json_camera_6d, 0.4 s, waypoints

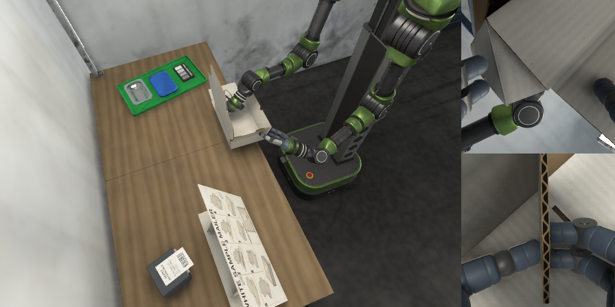R -34 -203 1409, -47 30 83, 34 -81 48, 0, tips 0 -4 123, 12 11 129, -12 10 128. L 166 -88 1243, -78 -49 40, -53 15 -84, 91, tips 0 58 145, 12 -50 146, -12 -51 147. Base. Camera 1114, -5 -52 -86
{"right": {"position": [-0.034, -0.203, 1.409], "rotation": [-0.816, -0.510, -0.273, 0.341, -0.806, 0.484], "gripper": 0.000, "thumb": [0.000, -0.004, 0.123], "index": [0.012, 0.011, 0.129], "middle": [-0.012, 0.010, 0.128]}, "left": {"position": [0.166, -0.088, 1.243], "rotation": [-0.347, 0.861, 0.373, -0.526, 0.151, -0.837], "gripper": 0.091, "thumb": [0.000, 0.058, 0.145], "index": [0.012, -0.050, 0.146], "middle": [-0.012, -0.051, 0.147]}, "base": [0.000, 0.000, 0.000]}

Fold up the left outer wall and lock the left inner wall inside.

{"right": {"position": [-0.031, -0.194, 1.423], "rotation": [-0.825, -0.497, -0.267, 0.333, -0.811, 0.481], "gripper": 0.000, "thumb": [0.000, 0.006, 0.117], "index": [0.012, -0.004, 0.122], "middle": [-0.012, -0.003, 0.122]}, "left": {"position": [0.143, -0.103, 1.245], "rotation": [-0.396, 0.811, 0.431, -0.552, 0.165, -0.817], "gripper": 0.072, "thumb": [0.000, 0.050, 0.145], "index": [0.012, -0.046, 0.146], "middle": [-0.012, -0.045, 0.147]}, "base": [0.000, 0.000, 0.000]}
